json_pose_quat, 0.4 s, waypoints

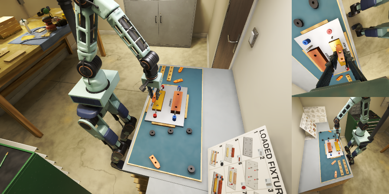R 385 14 127, 0 18 -98, -99 12 2, 23. Base. Camera 549 -608 786, -23 66 -72, 96 25 -8
{"arm": {"position": [0.385, 0.014, 0.127], "rotation": [0.059, -0.660, 0.746, 0.066], "gripper": 0.023}, "base": [0.000, 0.000, 0.000]}

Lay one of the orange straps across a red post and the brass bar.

{"arm": {"position": [0.399, 0.154, 0.122], "rotation": [0.010, -0.699, 0.715, 0.012], "gripper": 0.015}}
